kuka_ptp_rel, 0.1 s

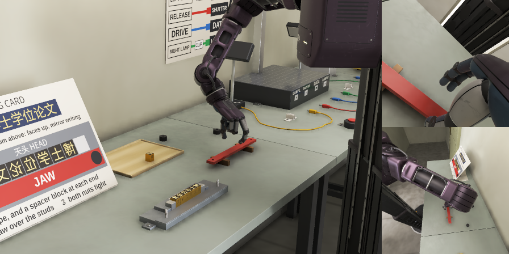R joints 67 74 -124 96 -66 57 42, 215 -342 861, 0 0 -100, -78 63 0, 46, tips 13 11 105, 20 69 106, 5 70 105, -8 34 56, -18 32 50. Torso joints 802. Base. Camera 489 1350 1448, -8 -95 -31, -100 8 3

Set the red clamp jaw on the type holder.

PTP_REL {A1 -0.88, A2 -0.95, A3 0.11, A4 -1.17, A5 0.62, A6 -0.59, A7 -0.64}
GRIP(30.0)
SET_thumb({thumb_x 1.0, thumb_y 14.9, thumb_z -2.9})
SET_index({index_x -1.0, index_y -8.2, index_z -0.9})
SET_middle({middle_x 0.0, middle_y -7.9, middle_z -1.2})
SET_ring({ring_x 0.0, ring_y 0.0, ring_z -2.1})
SET_little({little_x -0.3, little_y 1.0, little_z -0.4})
